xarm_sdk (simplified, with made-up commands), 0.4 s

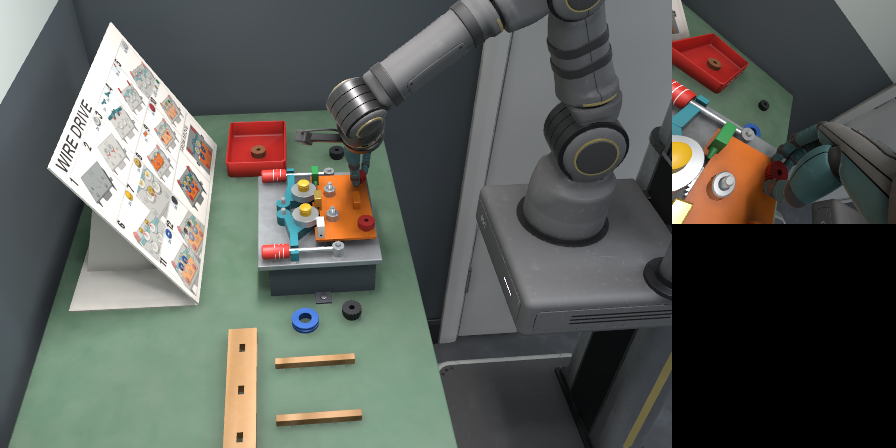R 400 -44 924, 1 0 -100, -30 -95 0, 17, tips 13 24 104, 21 53 105, 5 54 104. Base. Camera 507 832 1583, -6 -75 -66, -100 8 0
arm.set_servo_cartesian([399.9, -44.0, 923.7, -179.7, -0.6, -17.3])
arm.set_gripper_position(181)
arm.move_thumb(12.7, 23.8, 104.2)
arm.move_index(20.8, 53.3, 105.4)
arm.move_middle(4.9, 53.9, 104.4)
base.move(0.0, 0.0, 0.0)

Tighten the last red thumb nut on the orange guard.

arm.set_servo_cartesian([399.5, -43.3, 923.2, -179.9, 0.1, -64.2])
arm.set_gripper_position(28)
arm.move_thumb(17.1, 47.9, 95.2)
arm.move_index(18.1, 41.3, 100.8)
arm.move_middle(4.7, 43.4, 100.0)
